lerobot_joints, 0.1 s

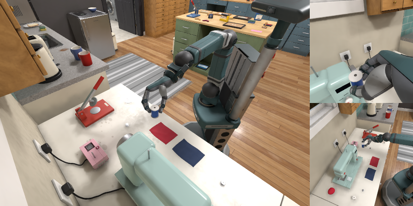R joints -42 -6 101 26 62, 448 402 320, 4 75 -66, 100 -5 0, 26, tips 16 25 125, 21 67 125, 4 66 125. Torso joints 380. Camera 447 806 730, 0 -73 -68, -100 1 0
{"j1.pos": -42.2, "j2.pos": -5.7, "j3.pos": 101.4, "j4.pos": 26.1, "j5.pos": 62.2, "grip.pos": 28, "thumb_x.pos": 16.0, "thumb_y.pos": 25.2, "thumb_z.pos": 124.5, "index_x.pos": 21.3, "index_y.pos": 67.1, "index_z.pos": 125.5, "middle_x.pos": 4.1, "middle_y.pos": 66.0, "middle_z.pos": 124.8, "t1.pos": 379.6}

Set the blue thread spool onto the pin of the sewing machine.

{"j1.pos": -45.5, "j2.pos": 0.4, "j3.pos": 90.0, "j4.pos": 31.5, "j5.pos": 62.1, "grip.pos": 12, "thumb_x.pos": 17.7, "thumb_y.pos": 37.2, "thumb_z.pos": 122.1, "index_x.pos": 20.7, "index_y.pos": 58.0, "index_z.pos": 123.3, "middle_x.pos": 4.2, "middle_y.pos": 63.6, "middle_z.pos": 123.7, "t1.pos": 379.6}
